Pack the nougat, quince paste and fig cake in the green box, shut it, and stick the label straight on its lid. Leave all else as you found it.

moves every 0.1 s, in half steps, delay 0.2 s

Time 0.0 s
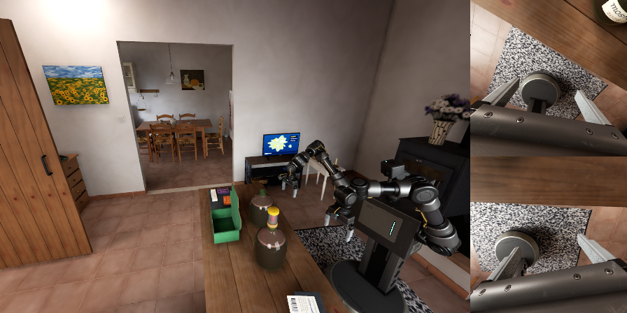C522 R601703569500600500455500589110e653624604 L628680442500600500455500589110e702613436

hold
R500498500 L500498500
R500490500e500492500 L500490500e500492500
R500482500e500482500 L500482500e500482500
R500472500e500472500 L502472501e500470500
R502464501e500464500 L502466499e500464500
R501456498e500458500 L501456498e500458500
R501450498e502452499 L500448500e501454502
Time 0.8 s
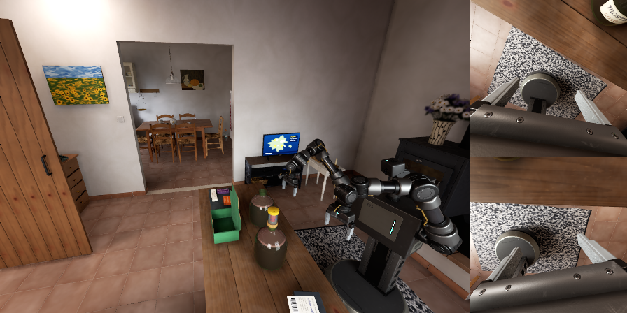C522 R601697569500600500455500589110e654619604 L628675442500600500455500589110e702607436

R500446500e503450497 L500446500e501454502
R502448501e503452497 L500448500e501454502
R502454501e500456500 L500454500e500456500
R500458500e500458500 L500458500e500456500
R500456500e500456500 L500458500e500458500
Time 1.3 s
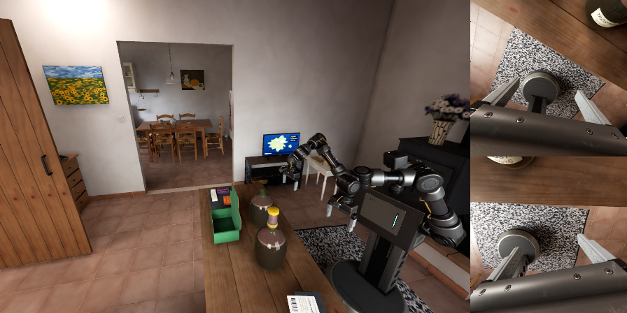C522 R601685569500600500455500589110e654606603 L628663442500600500455500589110e703596436

R500458500e500458500 L501458498e501458498
R500456500e500458500 L502456499e500458500
R500458500e500458500 L502458501e500458500
R501458498e500458500 L500458500e500458500
R501462498e498460501 L500462500e498458499
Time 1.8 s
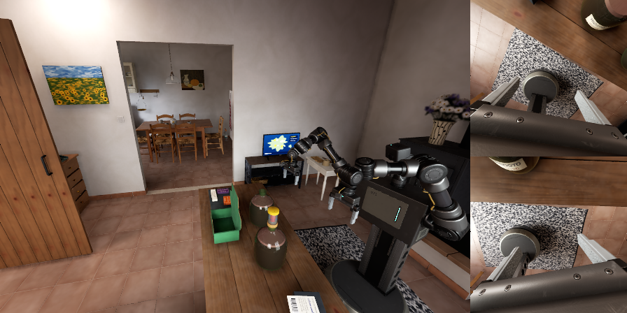C522 R601674569500600500455500589110e654595603 L628652442500600500455500589110e703585436

R500458500e499458502 L500458500e500456500
R500456500e500456500 L500456500e500456500
R502456501e500456500 L501456498e500458500
R502456501e500456500 L500458500e500456500
R500456500e500456500 L500456500e500456500
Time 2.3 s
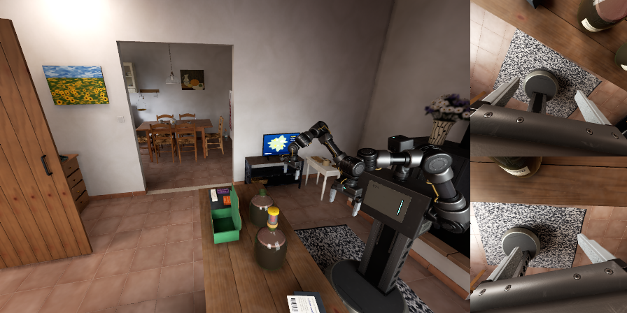C522 R601662569500600500455500589110e654584603 L628640442500600500455500589110e703574436

R500456500e500458500 L500456500e500458500
R500458500e500458500 L500458500e501458498
R501460498e500458500 L501460498e501458498
R501458498e500458500 L502456499e500458500
R500456500e500458500 L500456500e500458500
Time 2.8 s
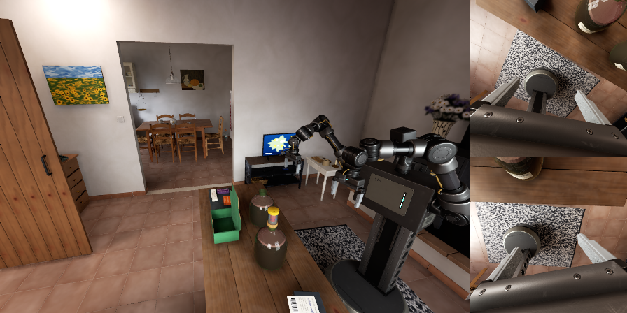C522 R601652569500600500455500589110e654573603 L628630442500600500455500589110e703562436

R500458500e500458500 L500458500e500458500
R500458500e500458500 L500458500e500458500
R500458500e500458500 L500458500e500458500
R500458500e500458500 L500458500e500458500
R502462501e499460502 L502462499e499458498
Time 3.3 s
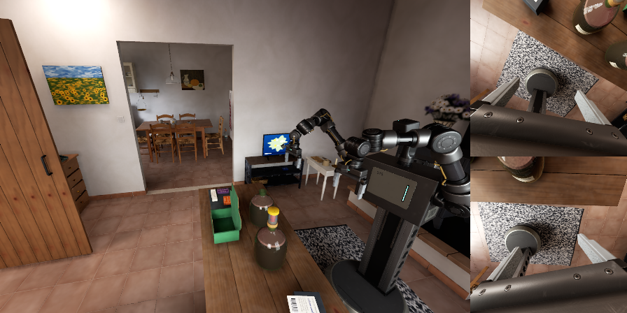C522 R601640569500600500455500589110e654562603 L627617442500600500455500589110e703551436

R502466499e496462505 L502468501e497458495
R501476498e494472505 L500478500e497468495
R500488500e498484501 L500488500e500482500
hold
hold
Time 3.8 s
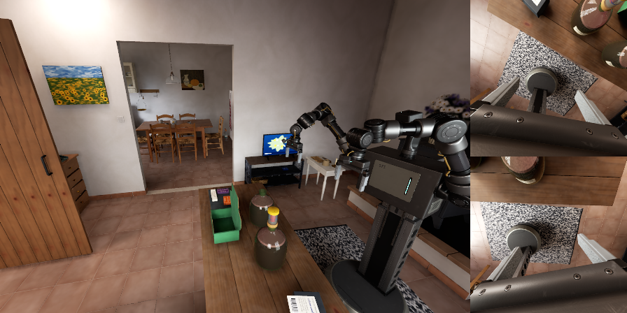C522 R601633569500600500455500589110e653554604 L628611442500600500455500589110e702543436

R500496500
hold
hold
L500498500
hold
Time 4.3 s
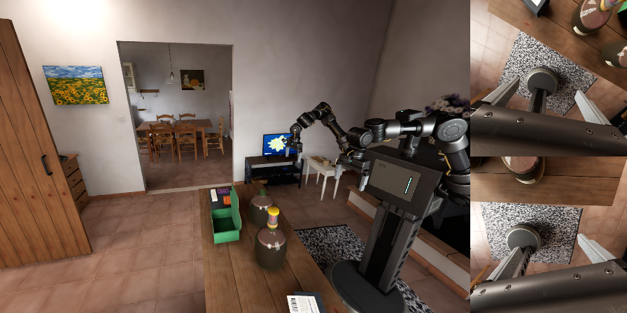C522 R601633569500600500455500589110e654554604 L628610442500600500455500589110e702543436

L500504500500494500500
R501500498 L500512500502486501500
R501504496500498500500 L500522500501474502500
R500508492498496499500 L501530498501466502500
R501512490498494499500 L501540498503454503500
R502514488498494501500 L500546500505444504500
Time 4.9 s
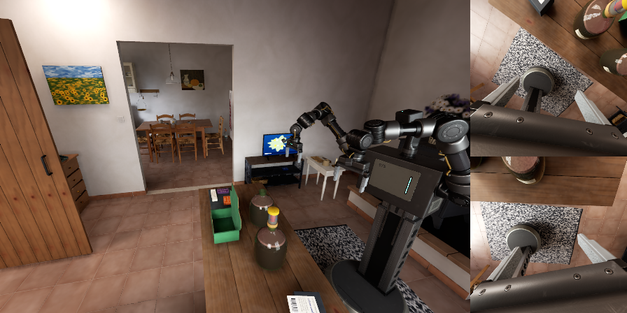C522 R601634568500600499453501588110e653554604 L628616442499600501437498578110e701543433

R501512482496492501500 L501552498505434504500
R501510475496492501500 L502554492507424504500
R500510471496490501500 L508554486510416503500
R502510465494488500500 L513552479511408503500
R501508461494484500500 L516546474512404502500
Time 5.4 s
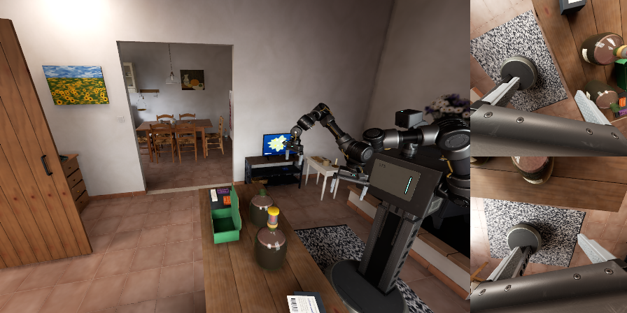C522 R601637563500600496448503585110e651556604 L628628441494600504405493530110e698548420

R501504461493484502500 L519536470514404502500
R502504459491482502500 L520526468515404500500
R502502457489480503500 L522520467517406499500
R503500455491480503500 L523514465517404499500
R501500454491478503500 L524510463520404497500
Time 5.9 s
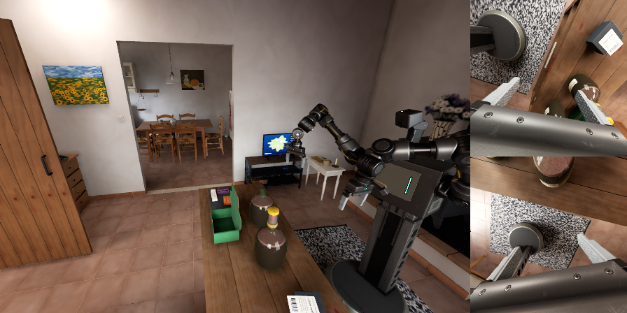C522 R602639553500599489435508576110e648557603 L633637433488599509415494447110e699555399

R502500452489476503500 L522504463520404496500
R502500451486474504500 L521502465523404494500
R502500451488472507500 L522500467523406494500e531520445
R502498452488472507500 L522500467523406494500e534518448
R502498451488474507500 L522498467525406493500e534520450
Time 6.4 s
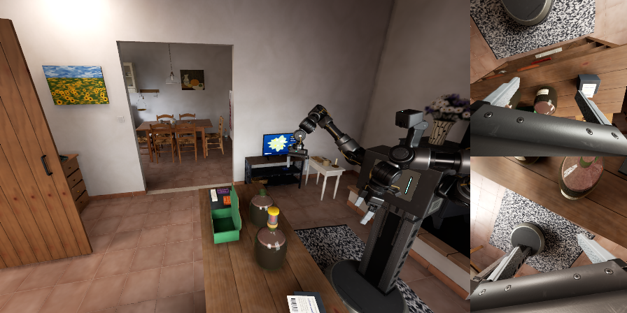C522 R602639540499598480420512558110e646559601 L638639424481597514485511402110e706561382

R502498451488474507500 L521498465528406492500
R502498451487474509500 L521498465528408492500
R502498451487474509500 L524500463528408490500
R501500454487476509500 L524500463531408488500
R501498454489478507500 L526500462533408489500e544524457
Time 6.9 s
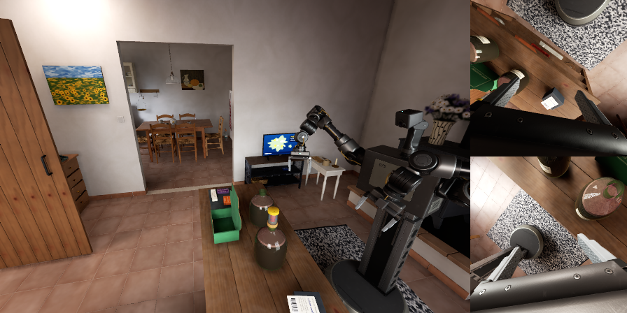C522 R603638526499595468407511534110e643560600 L645638414474595519568532434110e715568369

R501498454489480507500 L527498460533410489500e550522459
R503498455489480507500 L528498456533410487500e551524461
R502500457491482508500 L528498454536410486500
R502498459491484508500 L531500453536412486500
R501498461492486506500 L531500451534420485500
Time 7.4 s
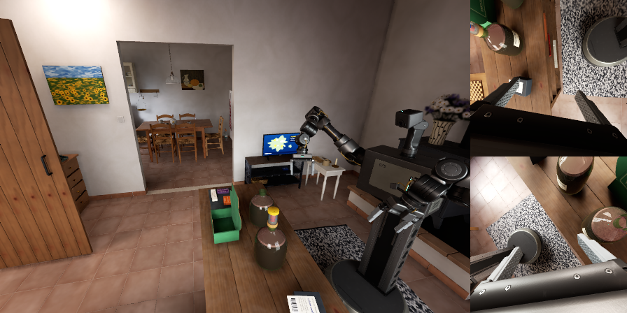C522 R603638515499592460401506516110e639561596 L652638403467592523594530516110e728575358

R503500463494488507500 L531500451531428486500
R500498465494490507500 L528498454529436488500
R501498469494490505500 L527498460526446489500e547518481
R501498475495492503500 L522500467522456490500
R500500479497494503500 L518500474517466493500
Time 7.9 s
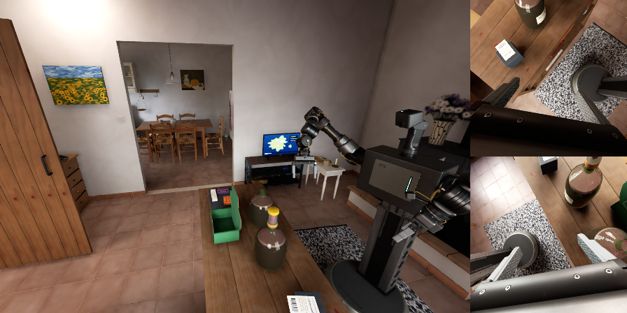C522 R603638506499589455400502506110e636561592 L659638391463589526570508571110e741582350

R501500482497496503500 L512500481512476495500
R501500484497496503500 L508498486507484496500
R501500490
R499500498500498500500 L502498499500496500500
L500500500
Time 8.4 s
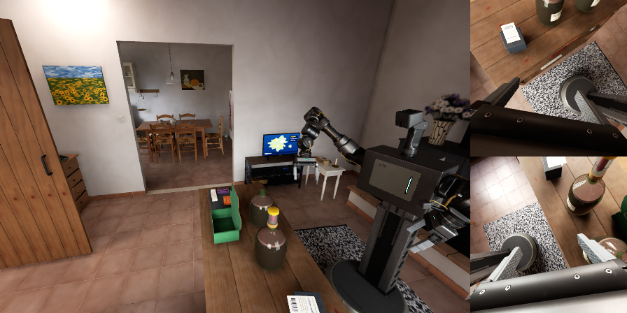C522 R603638502499588453400500502110e635561590 L662638387462588527558500582110e747585348

L500500500500500500500
hold
hold
hold
B500500497
B500500491
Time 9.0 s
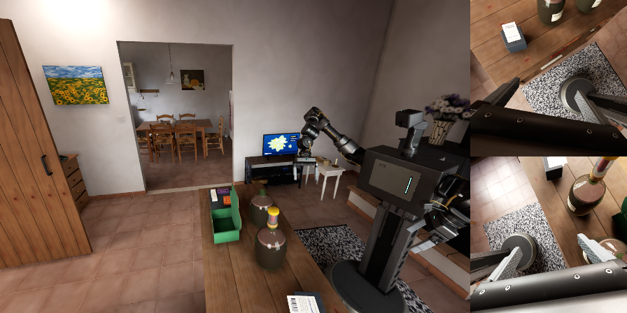C522 R603638502499588453400500502110e635561590 L662638387461588527557500582110e747585348

B500500484
B500500477
B500500471
R501500502 L499500504 B500500465
R501500502 B500500459
